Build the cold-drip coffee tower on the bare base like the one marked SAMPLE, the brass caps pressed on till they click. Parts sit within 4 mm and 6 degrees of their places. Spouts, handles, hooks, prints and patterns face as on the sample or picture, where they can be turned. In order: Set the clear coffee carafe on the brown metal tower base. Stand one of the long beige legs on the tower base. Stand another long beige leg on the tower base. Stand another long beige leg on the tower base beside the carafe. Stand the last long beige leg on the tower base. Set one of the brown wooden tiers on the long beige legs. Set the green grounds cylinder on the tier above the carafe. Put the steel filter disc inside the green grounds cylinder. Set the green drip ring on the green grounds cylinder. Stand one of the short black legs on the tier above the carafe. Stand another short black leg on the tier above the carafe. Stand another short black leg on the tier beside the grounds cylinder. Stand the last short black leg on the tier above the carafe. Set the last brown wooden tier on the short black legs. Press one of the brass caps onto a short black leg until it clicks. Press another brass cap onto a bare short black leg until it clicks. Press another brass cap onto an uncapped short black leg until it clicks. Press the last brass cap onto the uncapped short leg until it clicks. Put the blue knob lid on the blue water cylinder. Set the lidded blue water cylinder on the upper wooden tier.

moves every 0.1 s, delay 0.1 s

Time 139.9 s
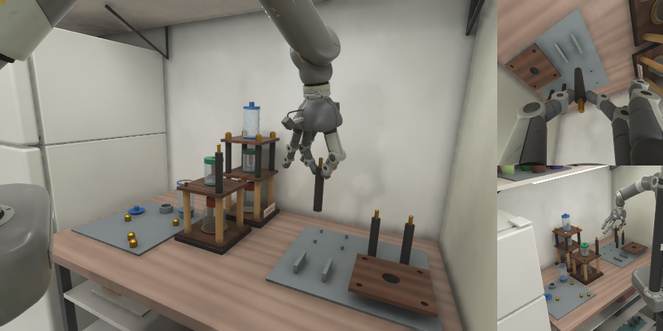C512 R543535418515597517449493586015t500480675i530601675m500518677r470595676e473431341

R453477484
R452478487
R450479491500499501500
R449481494
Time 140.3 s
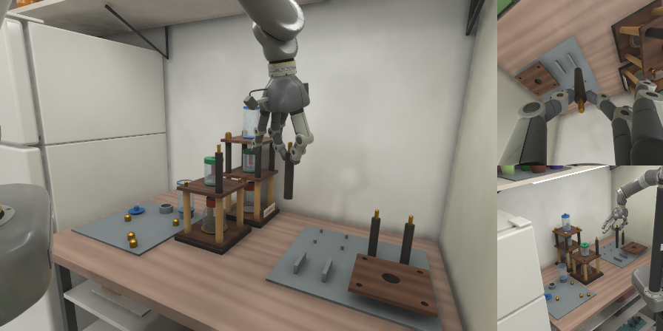C512 R522525412515597517448494585015t500480675i530606671m500518677r470595676e454419333

R448483498
R448484503499499501500
R448487509
R449490515
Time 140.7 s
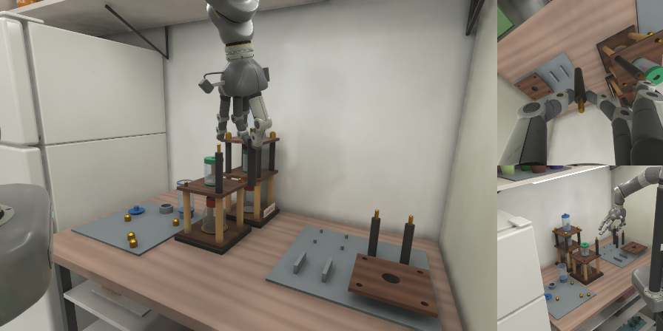C512 R500517412515597517447494585015t500480675i530606671m500518677r470595676e435412330

R451493523
R454495529500499501500
R457498533
R460501537500499501500
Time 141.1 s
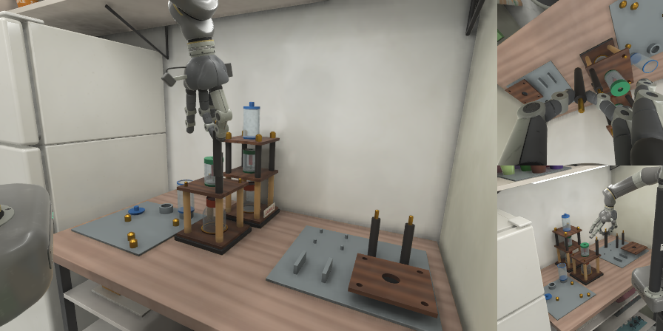C512 R479515423515598517447494584015t500480675i530606671m500518677r470595676e426410330

R463503539
R465504540500499501500
R466506539
R468508536
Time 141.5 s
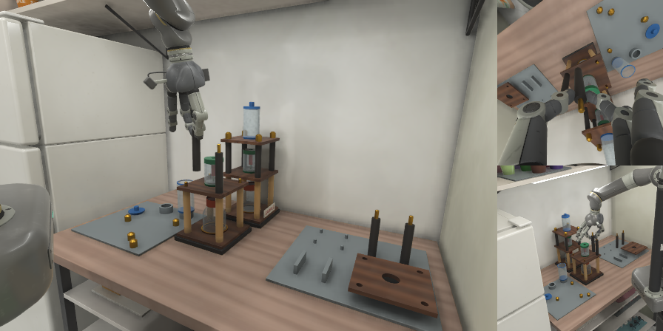C512 R463516441514598516446494584015t500480675i530606671m500518677r470595676e433413338

R476512526501499500500
R486515516
R495512506
R499508501
